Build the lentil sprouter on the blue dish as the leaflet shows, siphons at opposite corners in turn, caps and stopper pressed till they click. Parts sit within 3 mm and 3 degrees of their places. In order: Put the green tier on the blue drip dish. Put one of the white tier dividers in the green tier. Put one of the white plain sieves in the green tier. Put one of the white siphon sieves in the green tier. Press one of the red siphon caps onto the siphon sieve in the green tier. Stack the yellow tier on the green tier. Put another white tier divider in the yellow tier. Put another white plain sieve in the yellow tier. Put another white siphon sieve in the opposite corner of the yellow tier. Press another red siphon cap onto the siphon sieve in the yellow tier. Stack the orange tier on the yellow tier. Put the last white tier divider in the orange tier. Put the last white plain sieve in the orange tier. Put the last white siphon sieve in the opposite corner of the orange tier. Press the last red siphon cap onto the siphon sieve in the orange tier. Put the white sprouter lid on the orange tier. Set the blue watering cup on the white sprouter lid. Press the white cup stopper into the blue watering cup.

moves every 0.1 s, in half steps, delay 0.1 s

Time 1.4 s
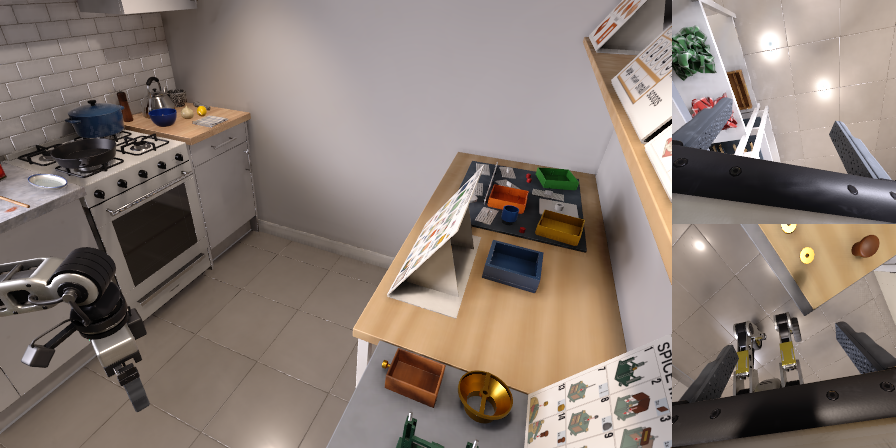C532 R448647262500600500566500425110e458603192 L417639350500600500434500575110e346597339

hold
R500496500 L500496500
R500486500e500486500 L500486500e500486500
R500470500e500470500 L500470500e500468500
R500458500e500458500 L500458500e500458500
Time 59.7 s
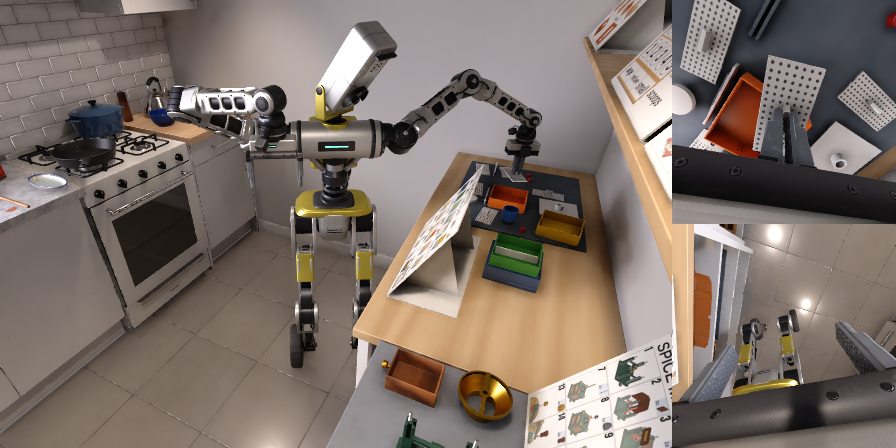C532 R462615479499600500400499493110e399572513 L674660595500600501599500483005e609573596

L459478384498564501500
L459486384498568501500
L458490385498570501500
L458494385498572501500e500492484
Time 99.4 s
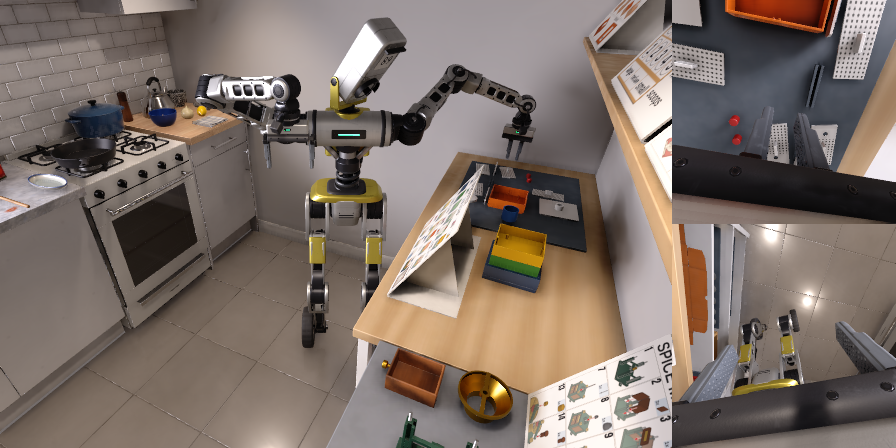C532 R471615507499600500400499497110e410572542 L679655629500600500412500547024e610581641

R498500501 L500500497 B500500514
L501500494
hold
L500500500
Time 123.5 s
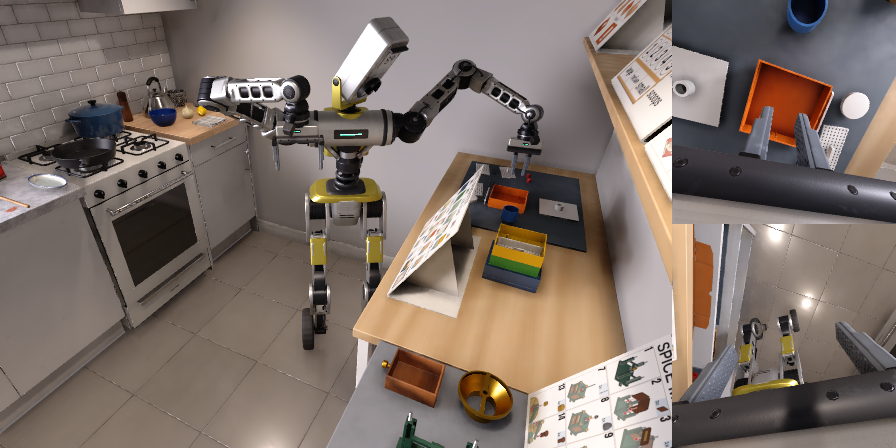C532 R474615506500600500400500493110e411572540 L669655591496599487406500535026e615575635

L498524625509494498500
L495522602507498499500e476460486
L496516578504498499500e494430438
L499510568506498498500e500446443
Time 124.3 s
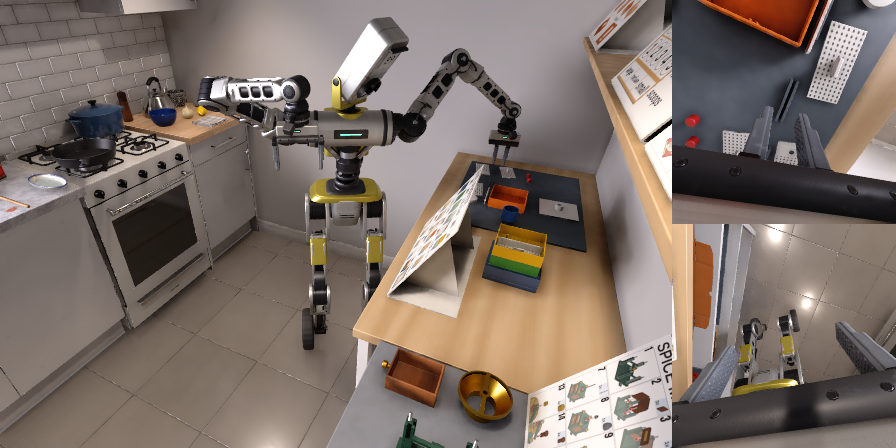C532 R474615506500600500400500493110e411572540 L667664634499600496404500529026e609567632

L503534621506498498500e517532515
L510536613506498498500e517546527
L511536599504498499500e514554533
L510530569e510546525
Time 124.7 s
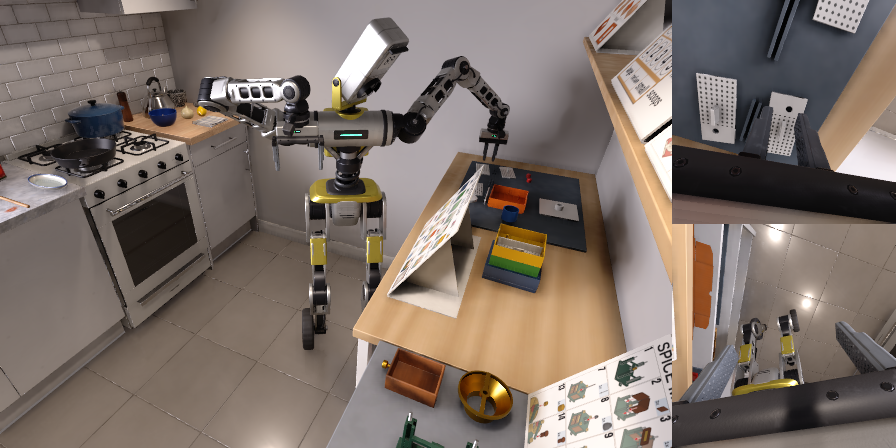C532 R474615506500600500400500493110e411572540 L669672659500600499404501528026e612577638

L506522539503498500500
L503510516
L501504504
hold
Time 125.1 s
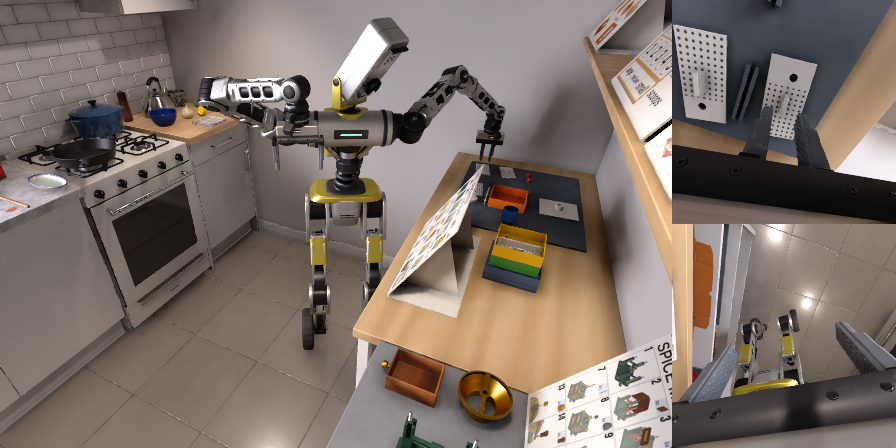C532 R474615506500600500400500493110e411572540 L669675664500600500404500527026e614581640

hold
L502508499
L502518499
L500532500500502500500
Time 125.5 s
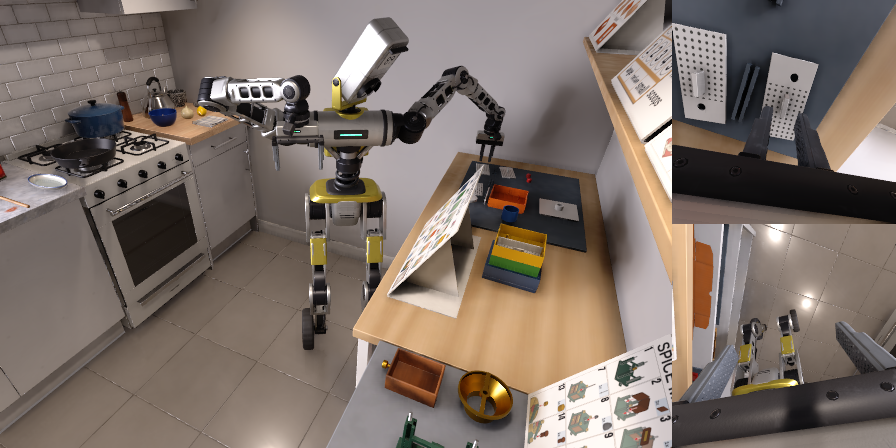C532 R474615506500600500400500493110e411572540 L670677664500600500404500527026e614582640

L500538500
L500534500
L500524500
hold
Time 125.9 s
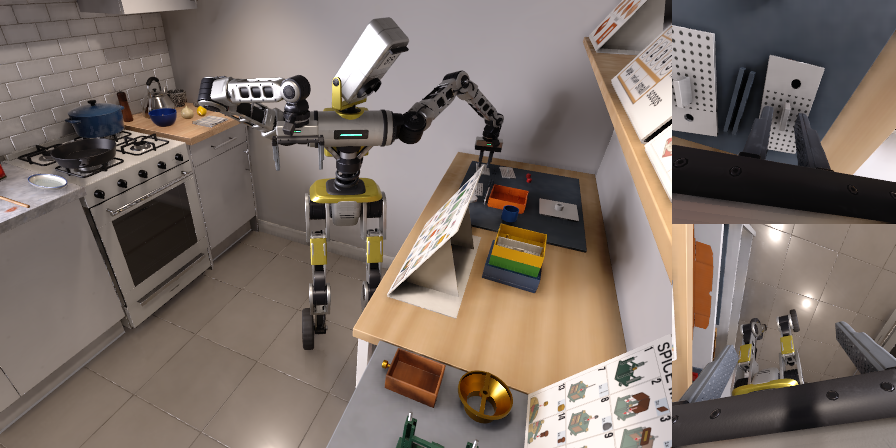C532 R474615506500600500400500493110e411572540 L670684664500600500404500528026e616586641

L500502500
hold
L500500500500500500474
hold
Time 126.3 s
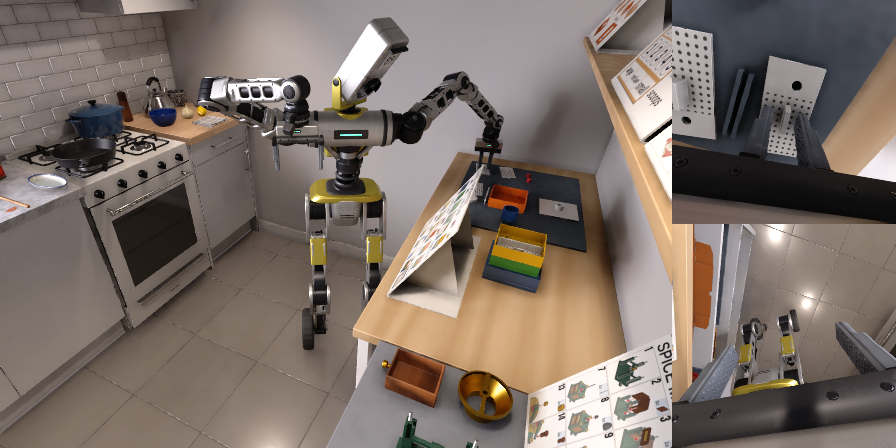C532 R474615506500600500400500493110e411572540 L670684664500600500404500528005e616587641

hold
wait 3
L499486496
L497472487
L494456461500504500500
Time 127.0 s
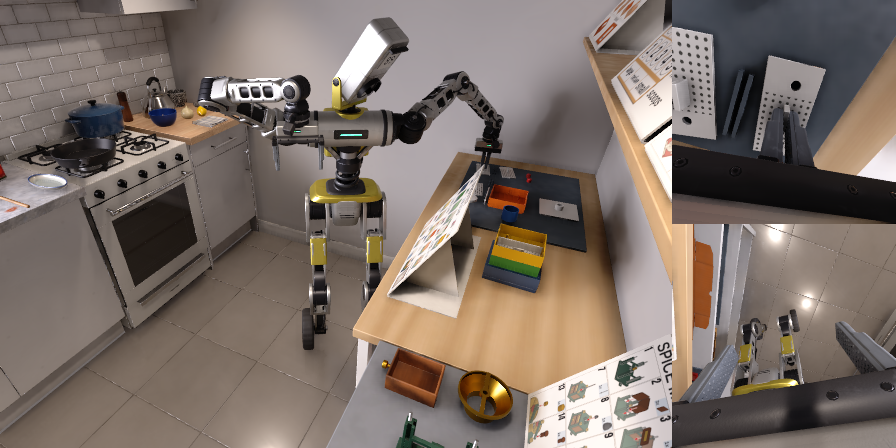C532 R474615506500600500400500493110e411572540 L670682663500600500404500528005e615584640

L493448431500510500500
L496448406500516500500
L499454390498522501500
L501460383498528501500
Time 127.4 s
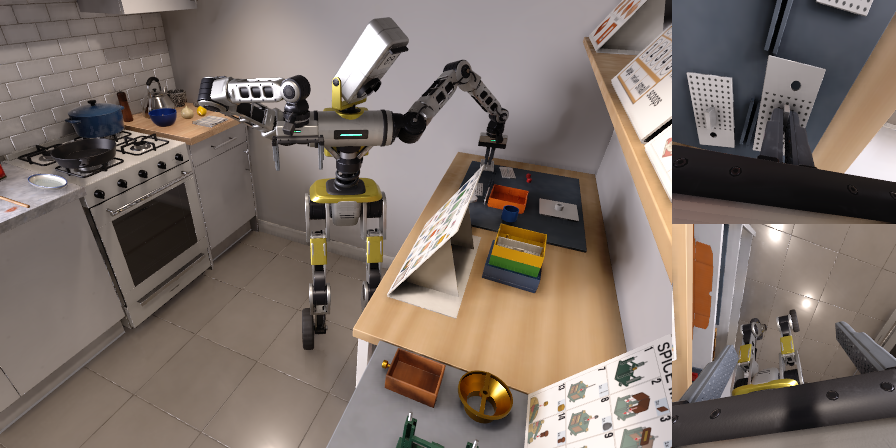C532 R474615506500600500400500493110e411572540 L669671647501600501407500537005e613571632

L503466384498530501500
L506468384500534500500
L508470380500536500500
L508472380497536500500e507480455
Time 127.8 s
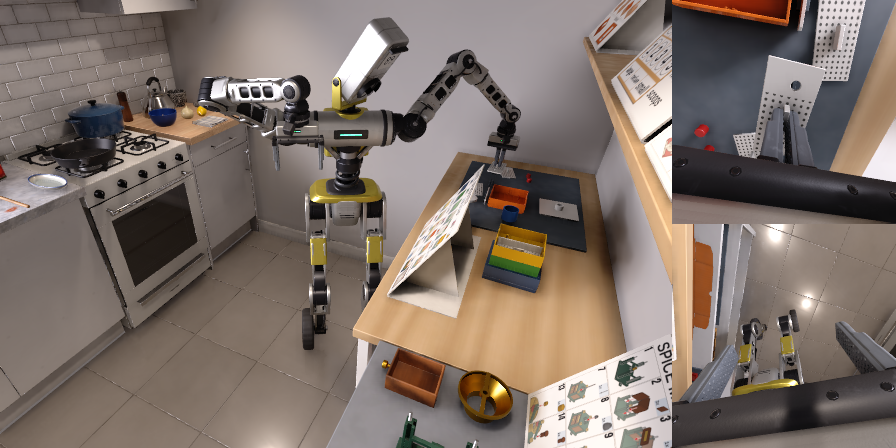C532 R474615506499600500400499493110e412572540 L670664621500600501419500558005e613563622

L505476380498538501500
L501476381498540501500
L497476382498542501500
L491478381500544500500
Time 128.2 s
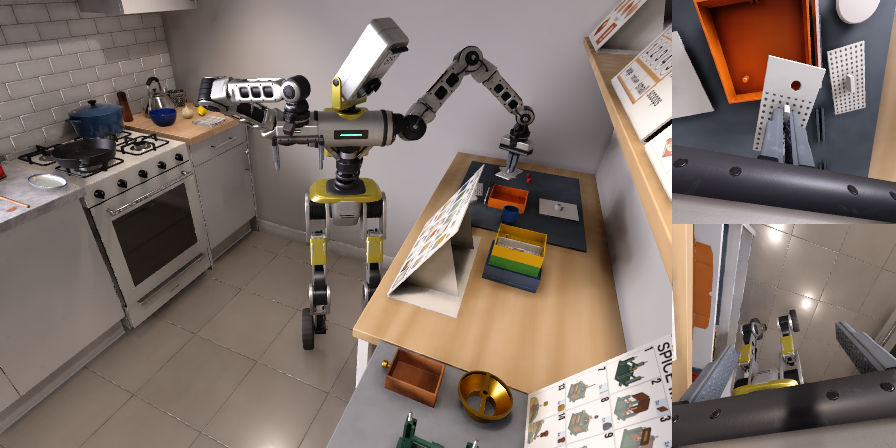C532 R474615506500600500400500493110e412572540 L670658595500600501439500579005e616561613

L485480380499544498500
L479482383497542500500e511496460
L475482384498542501500
L468484384500542500500
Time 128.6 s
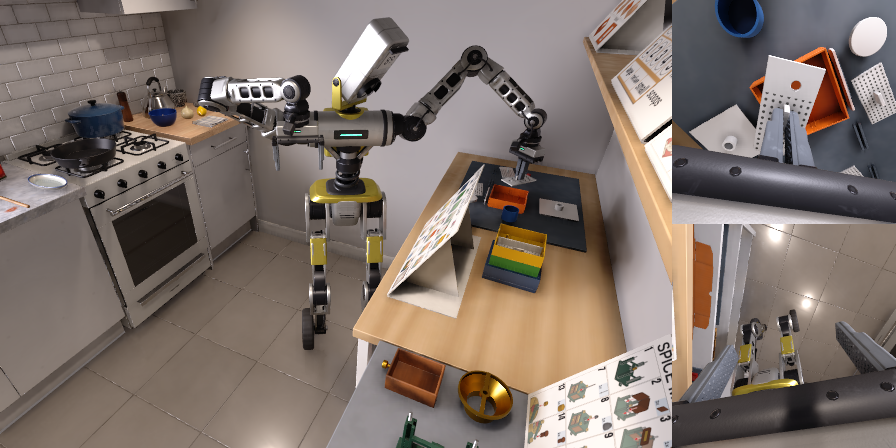C532 R474615506500600500400500493110e411572540 L667654569500600500468500595005e618560603

L461486385500542500500e520514471
L455486387498540501500e522520470
L455486387498538501500e517516455
L450490388500538500500e513512443
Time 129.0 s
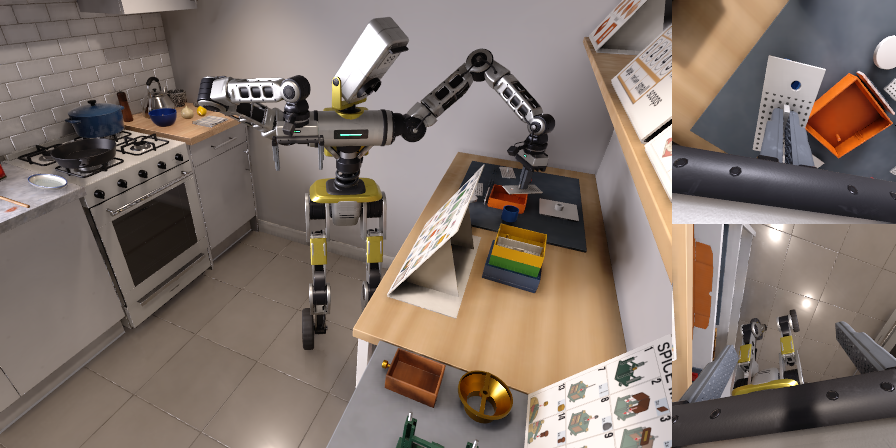C532 R474615506500600500400500493110e411572540 L657650541500600501503499600005e622563595

L450492388499536498500e511512434
L450494388497534500500e506512428
L450498388498532501500e501516419
L453502386498528501500e495520411
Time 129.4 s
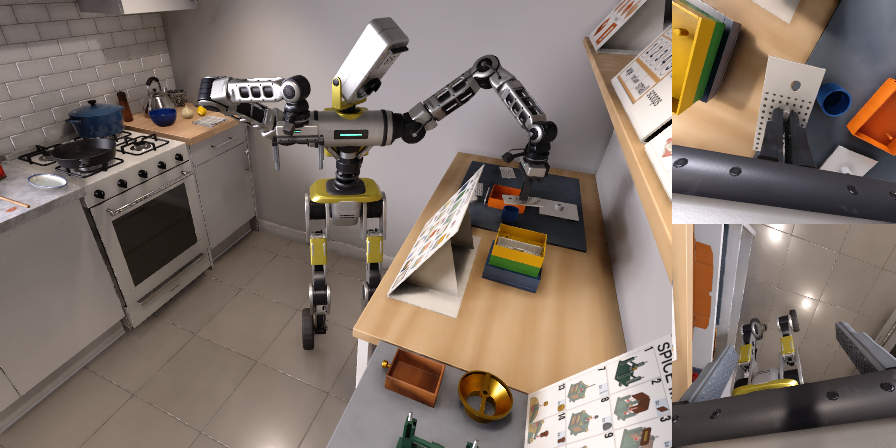C532 R474615506500600500400500493110e411572540 L647649519501600501526499597005e624566578

L458506385498526501500e494530410
L465514394497522500500e493538415
L474522408497516500500e488538422
L484524436497510500500e494534445
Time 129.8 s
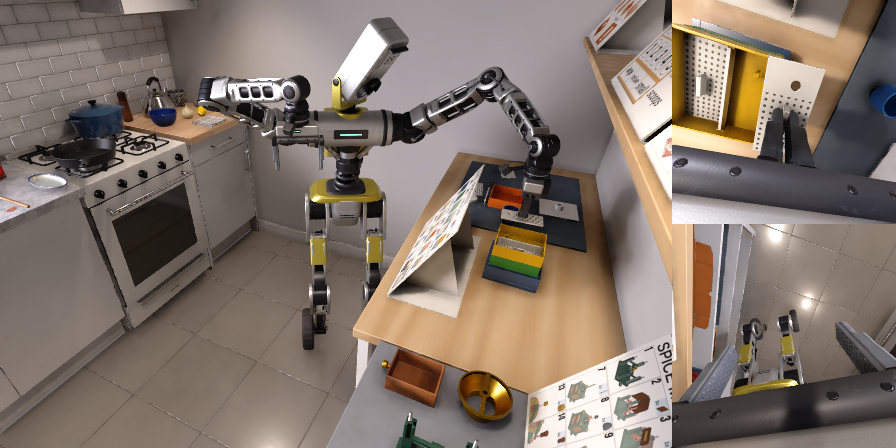C532 R474615506500600500400500493110e411572540 L639652496500600501543499590005e622573559

L493522462497506500500e503528472
L499514486e506516492
L499504496500502500500
hold
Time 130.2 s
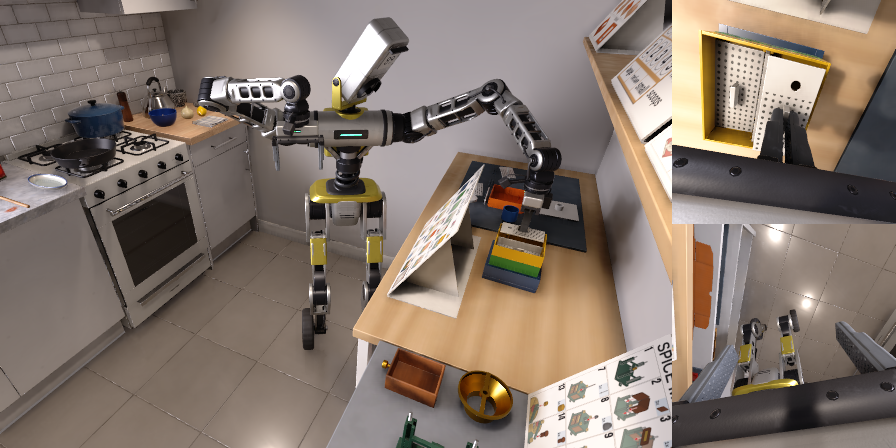C532 R474615506500600500400500493110e411572540 L637655489500600500547500589005e622577555

L500498500500500500500
L501500502
L501504502
L501506502
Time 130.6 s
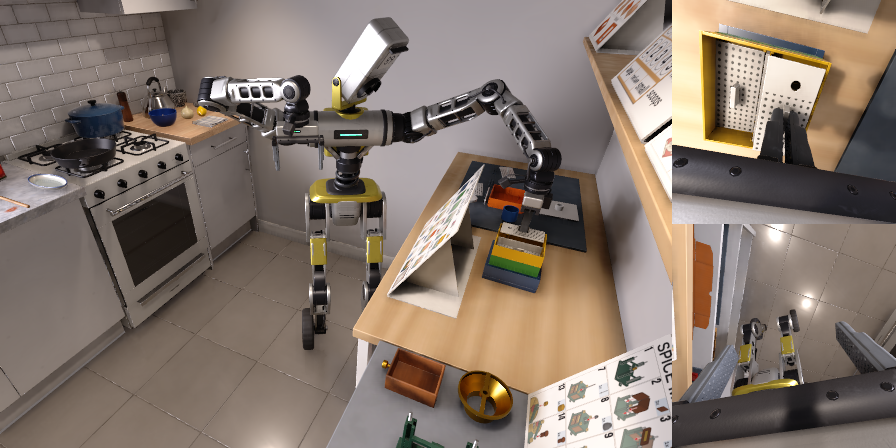C532 R474615506500600500400500493110e411572540 L637656489500600500547500588005e622577555

L501510502
L501510502
L500512500
L500512500
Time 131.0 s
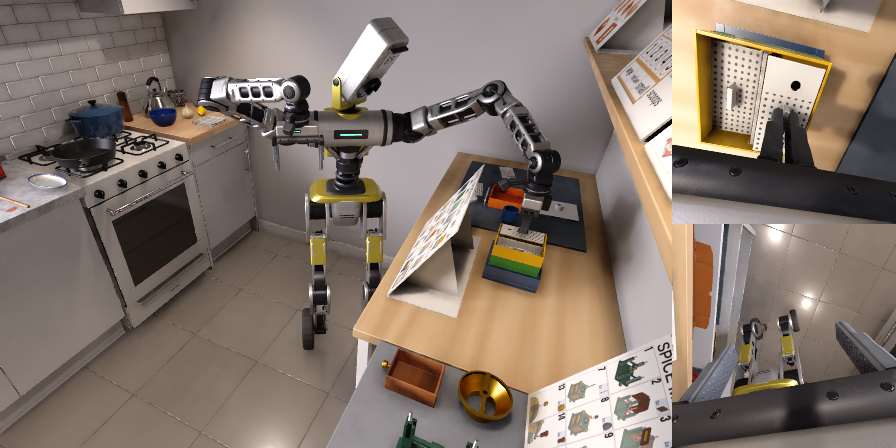C532 R474615506500600500400500493110e411572540 L637658489500600500547500589005e622578555

L500510500
L500510500
L500510500
L500510500
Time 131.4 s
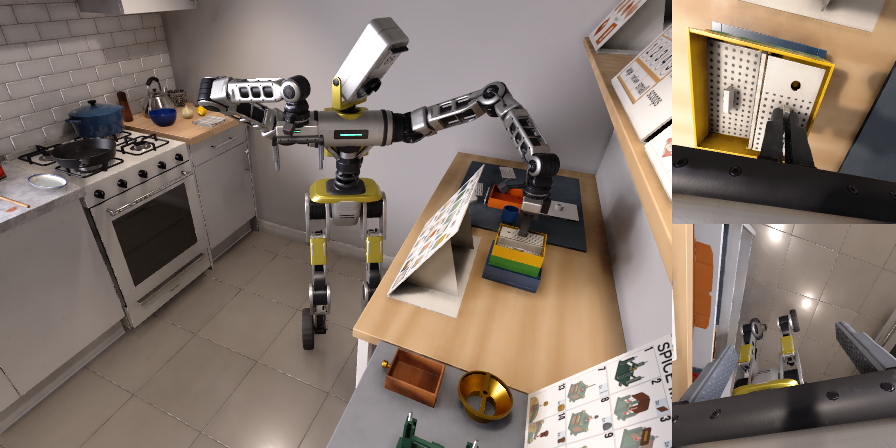C532 R474615506500600500400500493110e411572540 L637660489500600500547500589005e623579555

L500512500
L500512500
L500510500
L500510500
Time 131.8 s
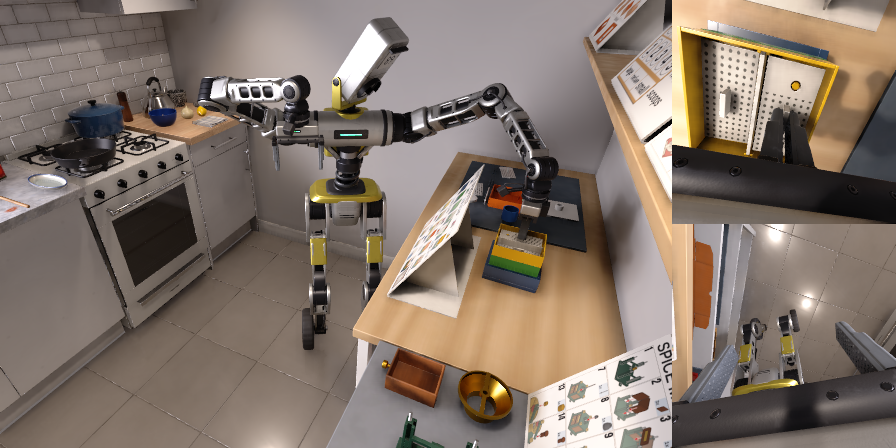C532 R474615506500600500400500493110e411572540 L637662489500600500547500588005e623580554

L500512500
L500510500
L500506500
hold
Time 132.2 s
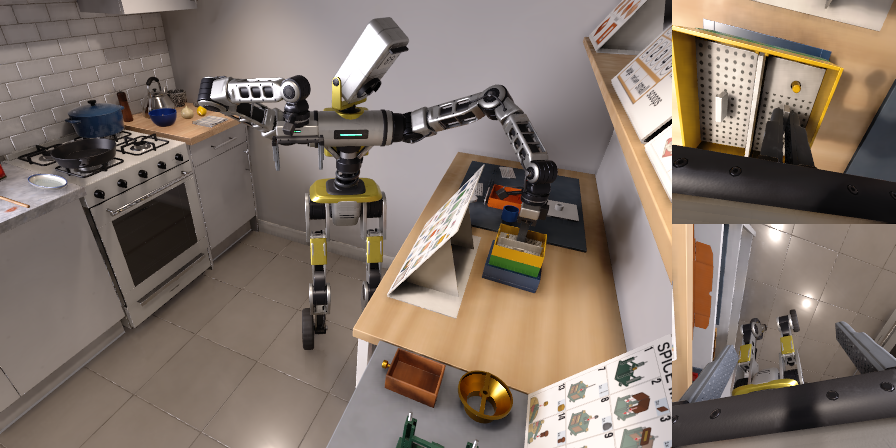C532 R474615506500600500400500493110e411572540 L637665489500600500547500588005e623581554

hold
L500500500500500500513
hold
hold
hold
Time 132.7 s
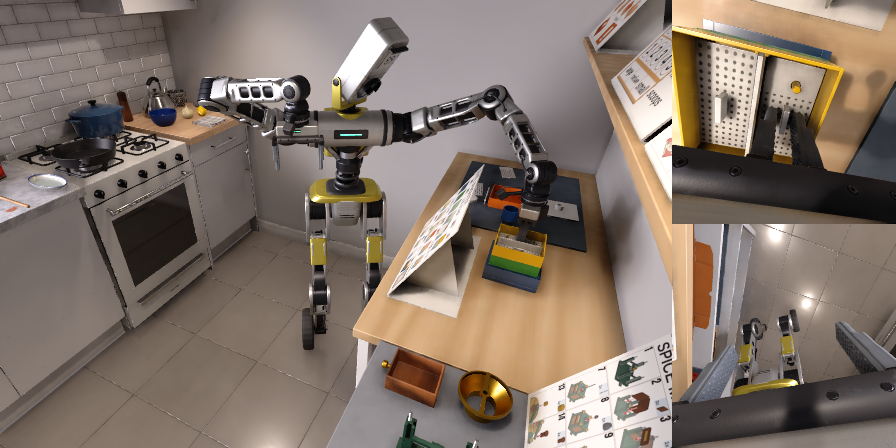C532 R474615506500600500400500493110e411572540 L637665489500600500547500588018e623581554

L500492500
L500476500
L501458502
L502442506
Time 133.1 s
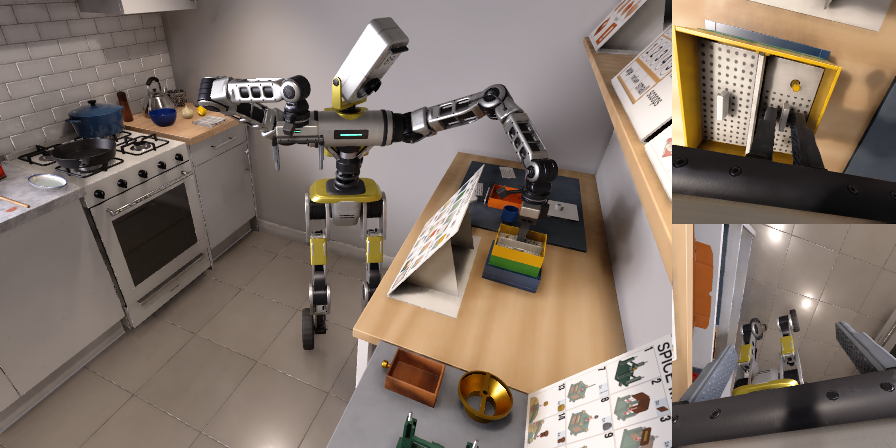C532 R474615506500600500400500493110e411572540 L637661489500600500547500588018e623579555

L513442528500492500500
L533454566501478502500
L550472596501460502500
L554488611501446504500e525484598
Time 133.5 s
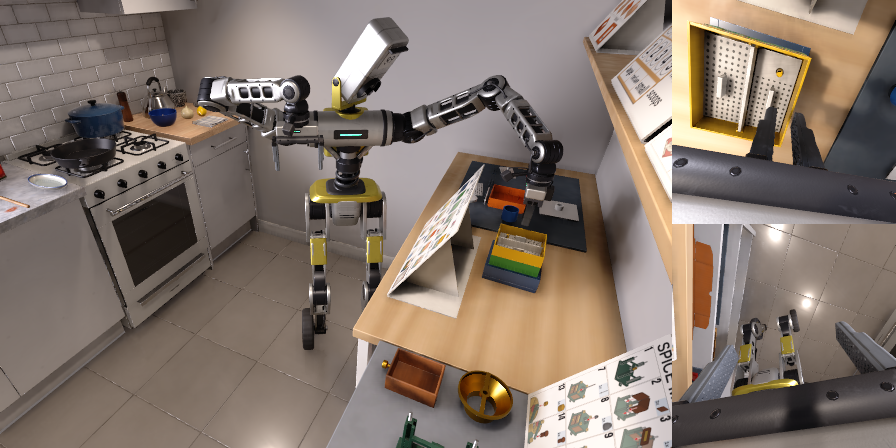C532 R474615506500600500400500493110e411572540 L644650502500600500532500595018e627574569

L554500614501434504500
L554506614501424504500
L556510614502416506518
L556512614501410507500e490482570
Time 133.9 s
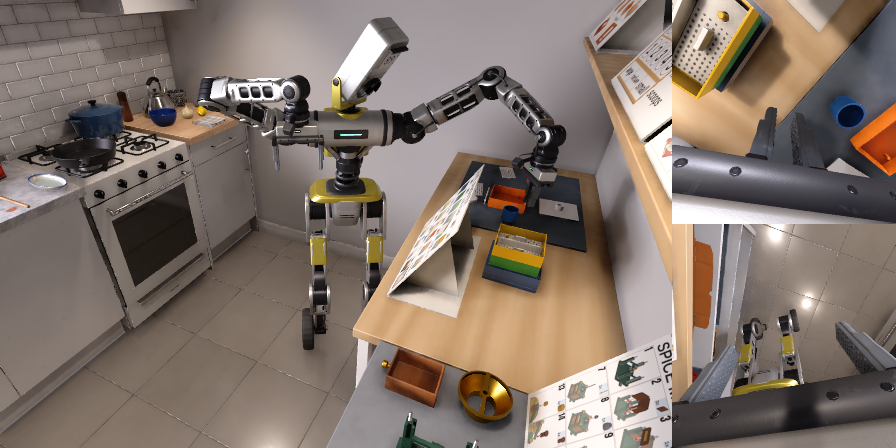C532 R474615506500600500400500493110e411572540 L656650526496600498477501597030e629572589

L555512612499408506500e480474558
L554512608500408503500
L553516604498406504500
L552518599497408503500
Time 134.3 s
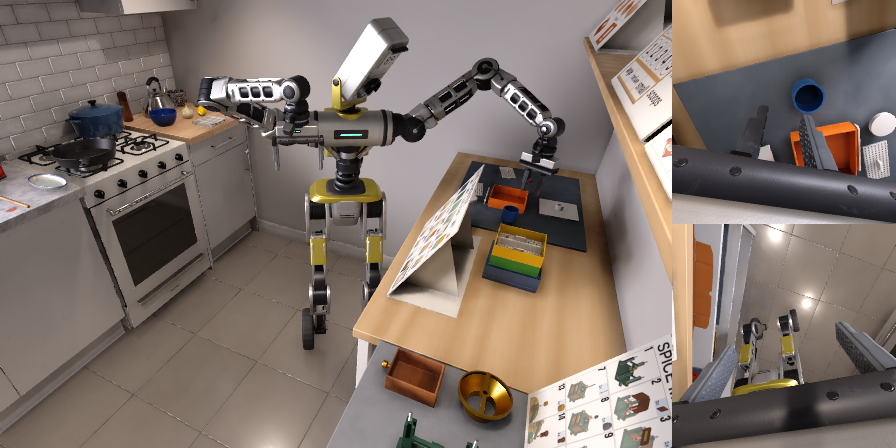C532 R474615506500600500400500493110e411572540 L667653550495600493419500559036e625568601

L552518599496408501500
L552518599496408501500
L555518600496408501500
L555520600496410498500
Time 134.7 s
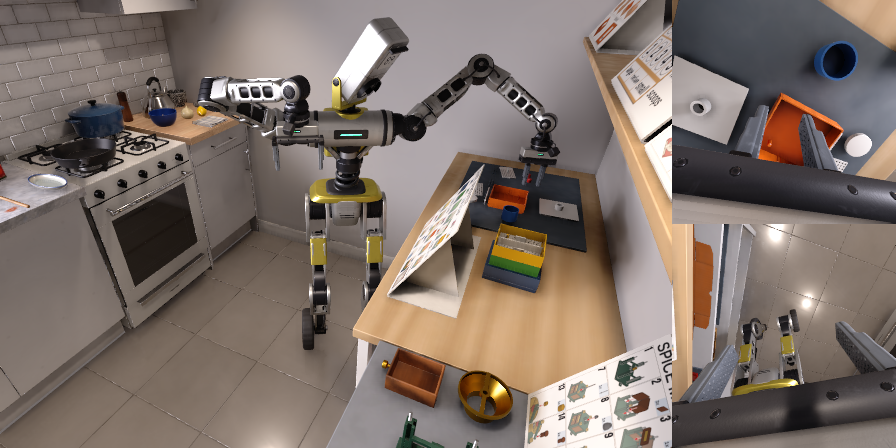C532 R474615506500600500400500493110e411572540 L677657569500599487400500502036e623567608

L556522604496410498500e501504507
L557524608496408498500
L558526610497412497500
L560528611499416496500
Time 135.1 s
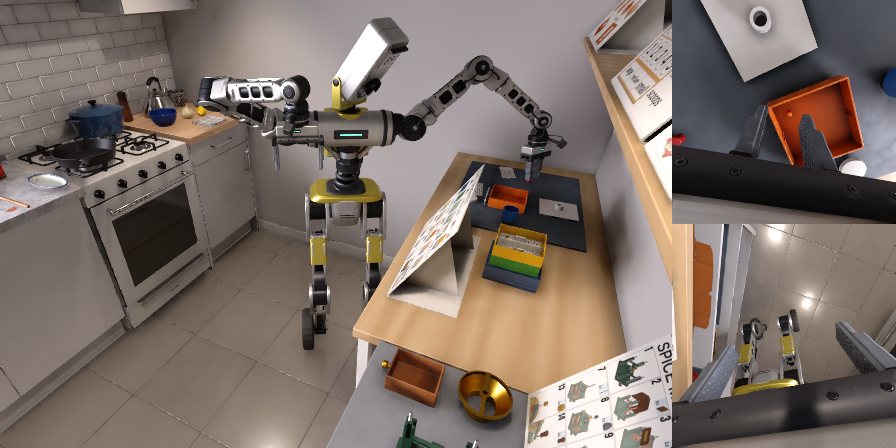C532 R474615506500600500400500493110e411572540 L689662592510599487422499437036e625570610

L558530613499422496500
L558534613499428496500
L554538608499438496500
L550540599500450497500
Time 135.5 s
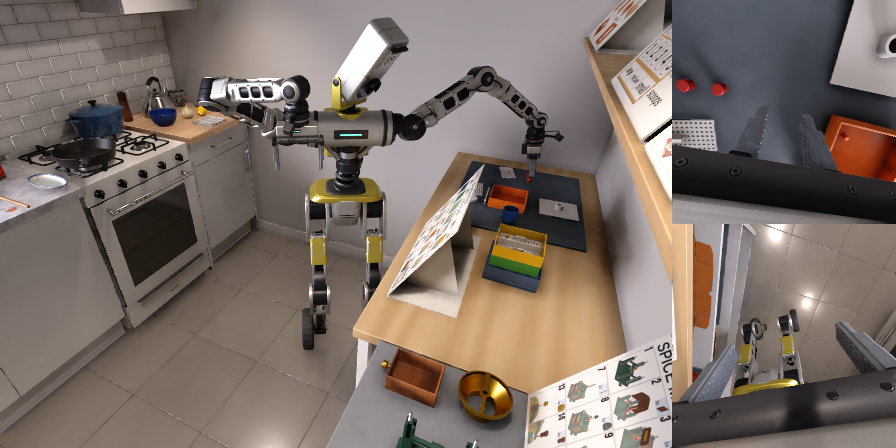C532 R474615506500600500400500493110e411572540 L703670620519598494475499403036e631581612

L539536577500466497500
L526528548500480497500
L513518526502490499500
hold
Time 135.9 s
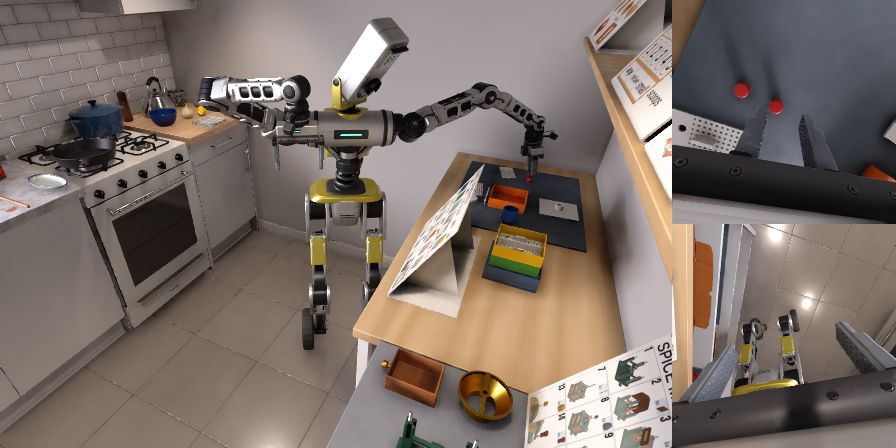C532 R474615506500600500400500493110e411572540 L709676632521598498493499400036e635593614

hold
L500500500
hold
L500504500
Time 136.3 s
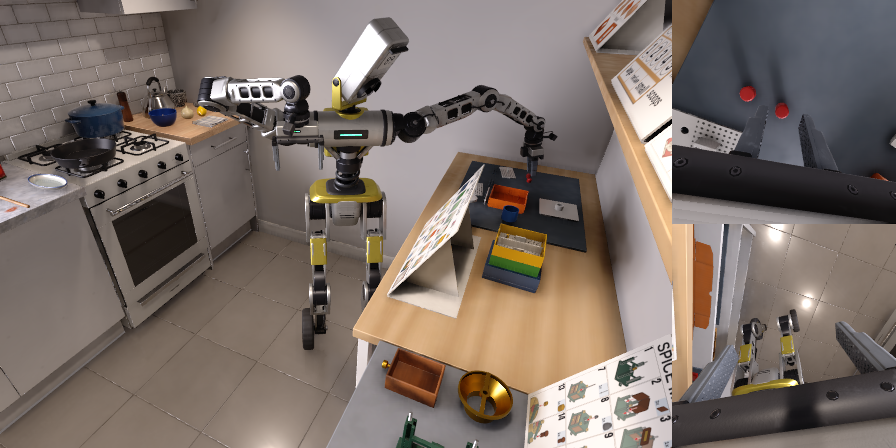C532 R474615506500600500400500493110e411572540 L710676632521598498493500400036e635593614

L500512500
L500522500
L500532500
L500534500
